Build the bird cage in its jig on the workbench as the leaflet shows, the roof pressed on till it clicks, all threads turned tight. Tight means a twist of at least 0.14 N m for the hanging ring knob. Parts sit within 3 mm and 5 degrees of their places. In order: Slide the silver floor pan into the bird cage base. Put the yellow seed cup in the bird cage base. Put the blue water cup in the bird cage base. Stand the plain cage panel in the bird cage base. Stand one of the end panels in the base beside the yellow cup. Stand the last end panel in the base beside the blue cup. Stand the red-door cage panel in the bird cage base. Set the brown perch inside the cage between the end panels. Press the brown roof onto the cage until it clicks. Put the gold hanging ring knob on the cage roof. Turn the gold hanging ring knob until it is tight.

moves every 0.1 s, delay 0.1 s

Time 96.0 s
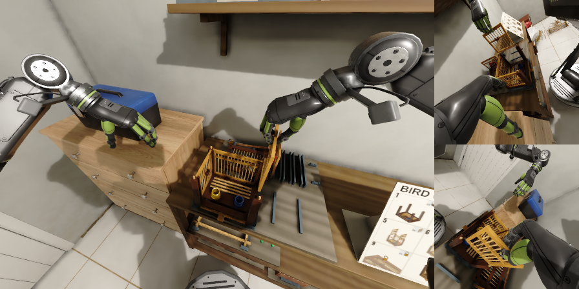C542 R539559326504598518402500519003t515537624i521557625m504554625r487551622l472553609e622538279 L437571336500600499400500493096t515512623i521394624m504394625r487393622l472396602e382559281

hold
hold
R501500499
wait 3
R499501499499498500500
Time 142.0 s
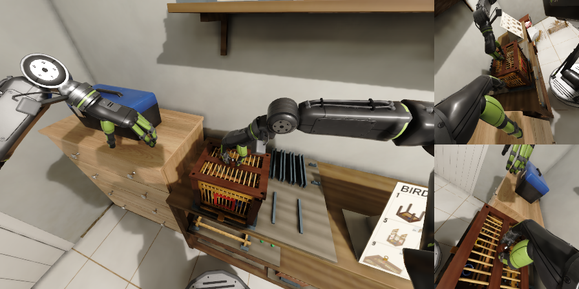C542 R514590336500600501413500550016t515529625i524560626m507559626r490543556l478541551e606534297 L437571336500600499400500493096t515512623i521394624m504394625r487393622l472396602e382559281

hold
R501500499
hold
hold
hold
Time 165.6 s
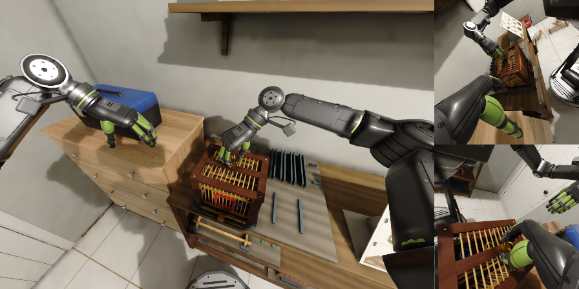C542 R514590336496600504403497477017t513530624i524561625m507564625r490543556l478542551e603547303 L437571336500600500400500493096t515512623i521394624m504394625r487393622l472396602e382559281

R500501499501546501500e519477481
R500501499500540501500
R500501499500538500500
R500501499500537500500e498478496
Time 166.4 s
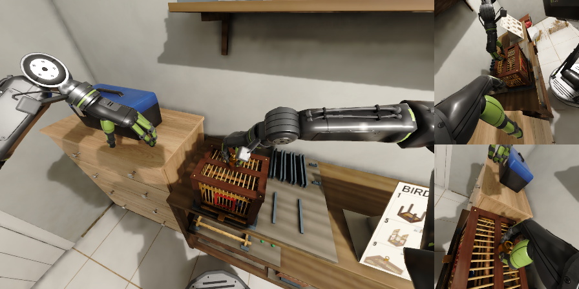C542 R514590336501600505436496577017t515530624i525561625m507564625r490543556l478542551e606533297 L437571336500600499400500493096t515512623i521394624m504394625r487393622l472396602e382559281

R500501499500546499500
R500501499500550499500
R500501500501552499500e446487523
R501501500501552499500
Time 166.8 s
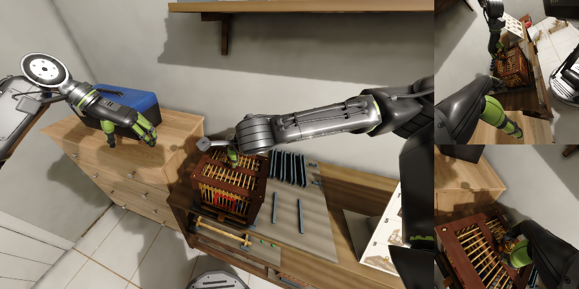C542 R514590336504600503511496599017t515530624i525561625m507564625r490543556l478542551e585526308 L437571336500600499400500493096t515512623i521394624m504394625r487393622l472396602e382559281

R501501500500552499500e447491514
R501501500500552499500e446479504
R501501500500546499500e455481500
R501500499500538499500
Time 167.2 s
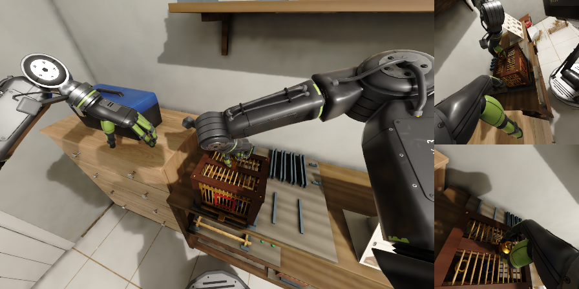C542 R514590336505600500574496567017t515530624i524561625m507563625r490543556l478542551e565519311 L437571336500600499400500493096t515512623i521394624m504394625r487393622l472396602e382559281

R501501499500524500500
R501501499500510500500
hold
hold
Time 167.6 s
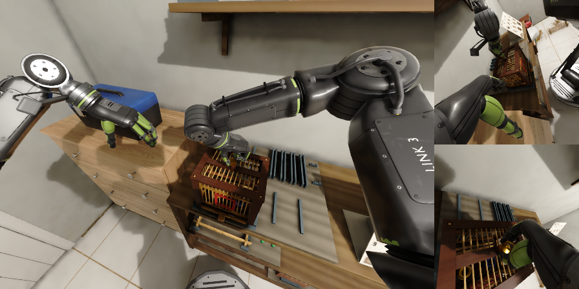C542 R514590336505600498587496549017t515530624i524561625m507564625r490543556l478542551e561520312 L437571336500600499400500493096t515512623i521394624m504394625r487393622l472396602e382559281

hold
R502499498501500503500t502508498i499496499m499496499e504495497
R504498498501499506500t500501500i500499500m500499500e509491495
R504498498501498504500t500498500i500502500m500502500e507492495
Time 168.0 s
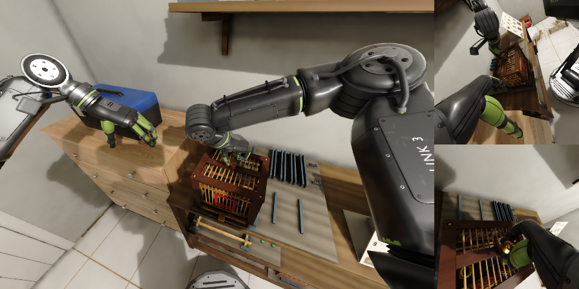C542 R514590336501600499587500550018t515529625i525562626m506564625r490543556l478542551e563518310 L437571336500600499400500493096t515512623i521394624m504394625r487393622l472396602e382559281

R503499498500497501500t500497500i500504500m501504500e502493496
R501499499500494500500t500494500i500510500m500508500r500499501l500499501
R501498499500490500500t500494499i499509499m500505500r500497503l501498503
R501499499500481500500t500497500i499505500r500498506l501498505
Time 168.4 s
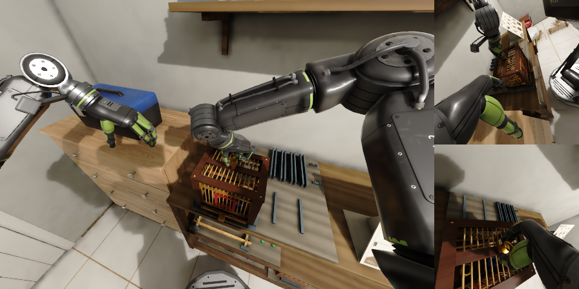C542 R514590336500600500582500558032t515523625i525570625m507570625r490541557l478540552e565516309 L437571336500600500400500493096t515512623i521394624m504394625r487393622l472396602e382559281

R501499499500471500500r500499504
R501499499500461501500r500500503
R501499499500454501500r500501504l500500502
R501499499500450500500
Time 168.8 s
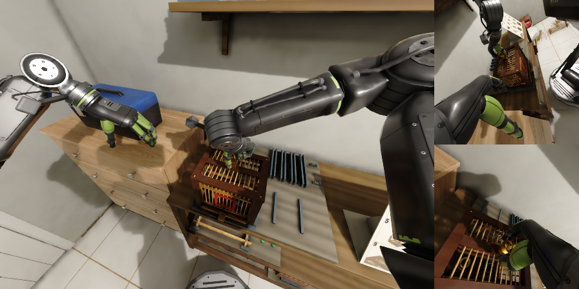C542 R514590336500600499539500592033t515522625i524571626m507570625r490540562l479539556e577516306 L437571336500600499400500493096t515512623i521394624m504394625r487393622l472396602e382559281

R501499499500449500500l500500502
R501499499500450501500r500500502l500500502e548516484
R501499499500450501500
R501499499500454501500r500499501
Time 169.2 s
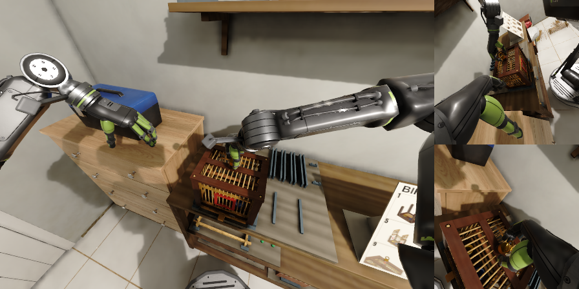C542 R514590336501600500474500597033t515522625i524571626m507570625r490541565l478539559e593521302 L437571336500600499400500493096t515512623i521394624m504394625r487393622l472396602e382559281

R500499499500457501500l501500501
R500499500500461501500e516511492
R500499500500464501500
R501499499500464500500e505513501
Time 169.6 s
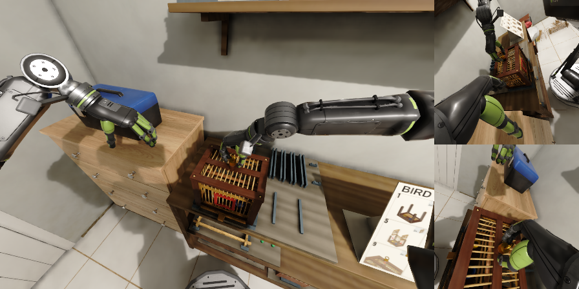C542 R514590336501600501418500558033t515522625i524571626m507570625r490540566l479539560e605529296 L437571336500600499400500493096t515512623i521394624m504394625r487393622l472396602e382559281

R501500499500464500500
R501500499500463500500
R501500499500460500500
R500499499500455500500e483519518
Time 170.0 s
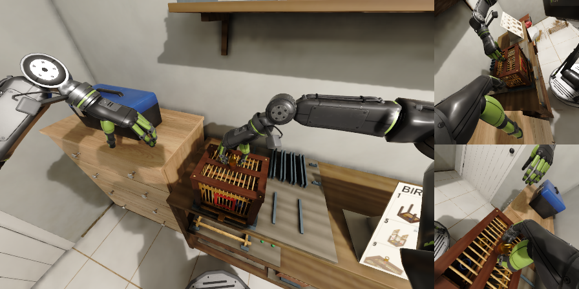C542 R514590336501600501400501505033t515522625i524571626m507570625r490540566l479539560e604537300 L437571336500600500400500493096t515512623i521394624m504394625r487393622l472396602e382559281

R500499498500452500500
R500499498500450501500e466512524
R500499498500449501500
R500499499501449500500
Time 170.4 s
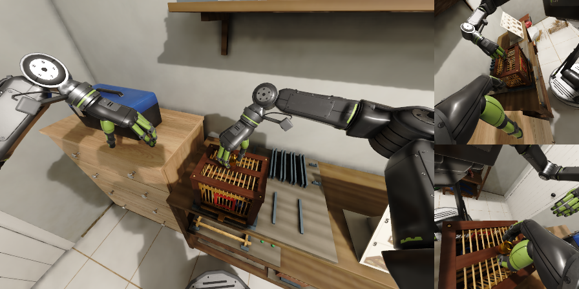C542 R514590336499600501423500437033t515522625i524571626m507570625r490540566l479539560e591543309 L437571336500600499400500493096t515512623i521394624m504394625r487393622l472396602e382559281

R501500499501450499500e455501519
R501499498500456499500
R501499498500466499500
R501500499500480500500
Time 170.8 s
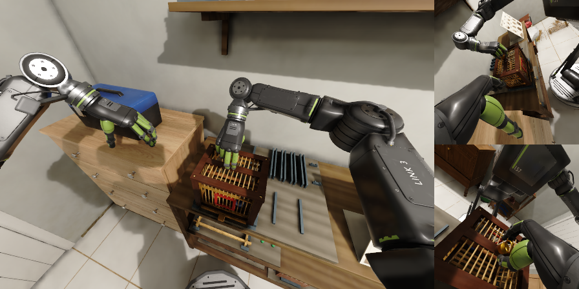C542 R514590335499600500471500404033t515522625i524571626m507570625r490540566l479539560e579543314 L437571336500600499400500493096t515512623i521394624m504394625r487393622l472396602e382559281

hold
R502499499
hold
Rt500506500i500494500m500495500
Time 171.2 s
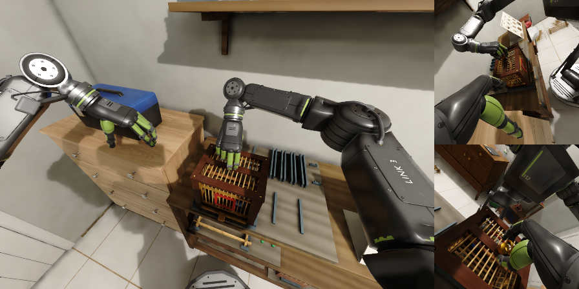C542 R514590335499600500482500402033t515522625i524571626m507570625r490540566l479539560e574544316 L437571336500600499400500493096t515512623i521394624m504394625r487393622l472396602e382559281

hold
R501499499501501500500t500506500i500494500m500495500
R501499499501502500500t500505500i500493500m500495500
R501499499500503500500t500500499i500494499m500495500
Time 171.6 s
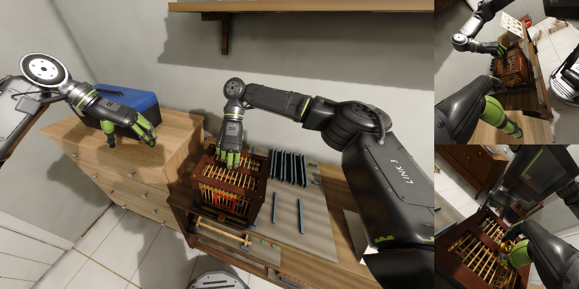C542 R514590335499600501481501402022t515528625i524565626m507565625r490540566l479539560e575544316 L437571336500600499400500493096t515512623i521394624m504394625r487393622l472396602e382559281

R501499499500504500500i500498499m500495500
R501499499500506500500t500507498i499496499m500499499
R501499499500509500500t501514497i499494498m499497498r500500498l500500498
R502499499500513500500t501516496i499493498m499496497r500500497e510498497
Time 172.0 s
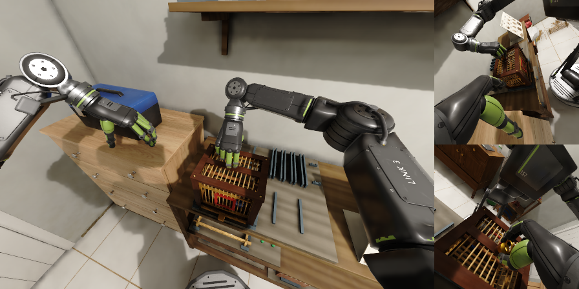C542 R514590336500600501474501404020t515528624i524563626m507562625r490540566l479539560e576544316 L437571336500600500400500493096t515512623i521394624m504394625r487393622l472396602e382559281

R501499499500522500500t502514497i499492498r500500497l501500497
R501499499501531500500r500500497
R501499498501541500500i498492498r500500497l501501497e534496486
R501499499501547500500m500496499r500500497
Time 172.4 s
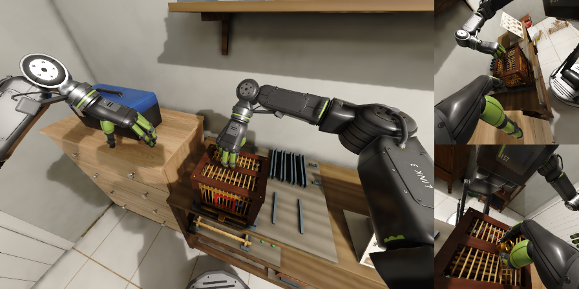C542 R514590336500600501440501420017t514530624i525562626m506562624r490540562l479539556e584544313 L437571336500600499400500493096t515512623i521394624m504394625r487393622l472396602e382559280

R501499499500551501500t503514496r500500497l500500498
R501499499500552501500t504516495i498491497m500495498r500500497l500500498e535489477
R501499499500549501500t504518495i498490497m500494498l500500498
R500499499501546500500i498489496m500493497r500501498l500501498e518475480
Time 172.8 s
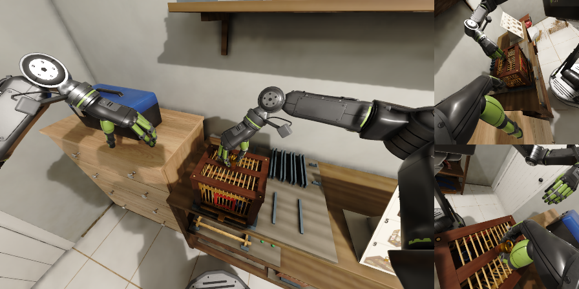C542 R514590336501600501400501492017t514530624i524562626m506562625r490540558l479540553e602538301 L437571336500600499400500493096t515512623i521394624m504394625r487393622l472396602e382559281

R500498499501542500500
R500498499500538500500t505517495m500494498l500501499e502471488
R500499499500536501500i498490497r499501499l500501499
R500499499500534500500t505518495i498489497
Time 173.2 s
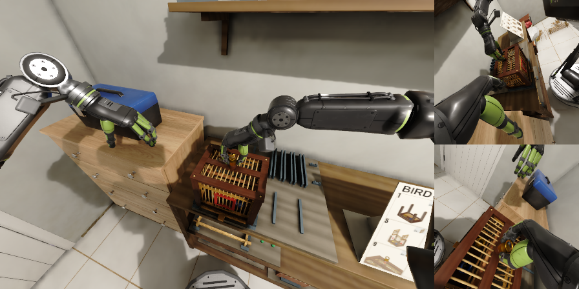C542 R514590336501600501410501543017t514530624i524562626m506562625r490541557l479541552e605529296 L437571336500600499400500493096t515512623i521394624m504394625r487393622l472396602e382559281

R500499499500535500500t504516495i498490497m500495498r500501499e491487501
R500499499500535500500t504518494i497489496m500494497r500502499
R500499499500539500500
R500499499500544499500
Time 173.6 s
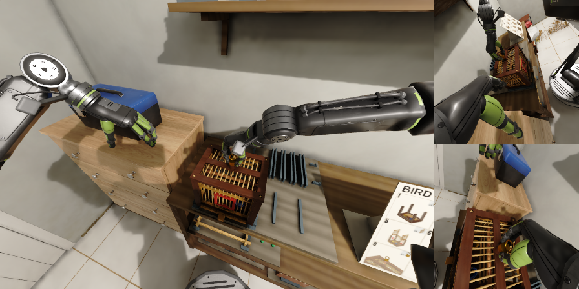C542 R514590336500600500443500582017t515530624i524563626m506562625r490542556l478542551e601522296 L437571336500600499400500493096t515512623i521394624m504394625r487393622l472396602e382559281

R500499500500548499500t505517495e460483517
R501499500500551499500
R501498500500553499500e448486516
R501498500500553499500
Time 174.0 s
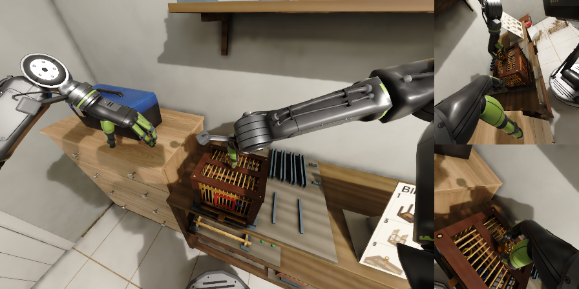C542 R514590336500600500520500598017t515530624i524562625m506561624r490543556l478542551e582514304 L437571336500600500400500493096t515512623i521394624m504394625r487393622l472396602e382559281

R501498499500553499500e450495512
R501498499500553499500
R501498499500549499500
R501498499499542499500
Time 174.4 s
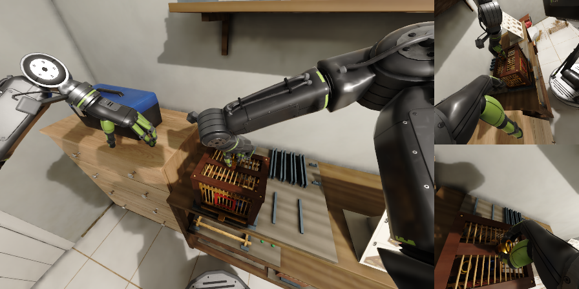C542 R514590336500600501582500557017t515530624i524562625m506561624r490543556l478542551e564514308 L437571336500600499400500493096t515512623i521394624m504394625r487393622l472396602e382559281

R501498499499529500500
R501498499499513500500
hold
hold
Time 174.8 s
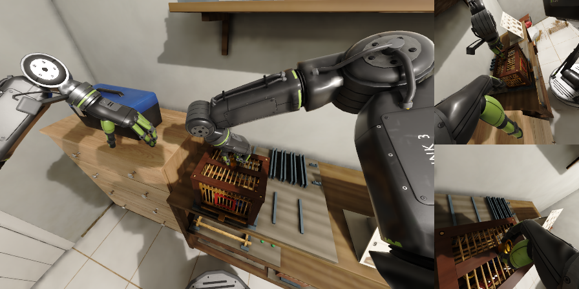C542 R514590336499600500594501534017t515530624i524562625m506561624r490543556l478542551e560516310 L437571336500600499400500493096t515512623i521394624m504394625r487393622l472396602e382559281

hold
Rt502509498i499494499m500497499
R501498499499499500500t500499500i500499500m500499500e498498499
R501498499499497500500t500498500i500502500m500502500
R501499499500496500500t500496500i500504500m500504500
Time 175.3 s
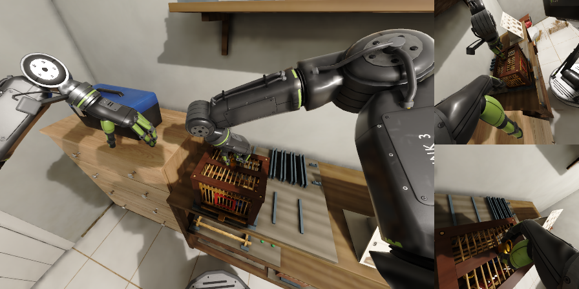C542 R514590336499600500594500535019t515528625i524563626m506562625r490543556l478542551e560515309 L437571336500600500400500493096t515512623i521394624m504394625r487393622l472396602e382559281

R501499499500494500500t501494500i500508500m500508500r500499502l500499501
R501499499499491500500m500508500r500497503l501497503
R501499498499481500500t500498499m500505500r500498506l500498505
R501499498500470500500r500499504
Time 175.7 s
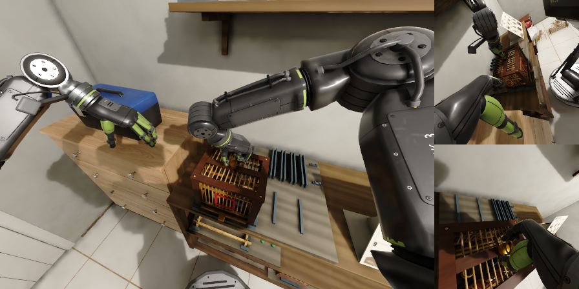C542 R514590336500600500588501547033t515522625i524571626m506570625r490541558l479540553e561514309 L437571336500600499400500493096t515512623i521394624m504394625r487393622l472396602e382559281

R501499499500459500500t500501500l500500502e527496494
R501499499500451500500r500500502l501500502
R501499499500448500500e545503490
R501499499500448501500r500500502
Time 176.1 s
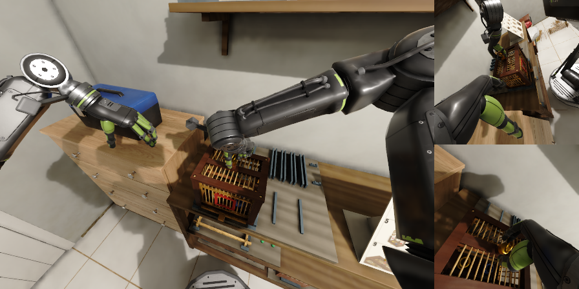C542 R514590336501600500542500591033t515523624i524571626m506571625r490540562l479539557e573513306 L437571336500600500400500493096t515512623i521394624m504394625r487393622l472396602e382559281

R501499499500447501500r500500502l500500502e551513485
R501500498500449500500r500500502
R501499499500453500500r500500502l500500502
R501499499500457501500e528510485
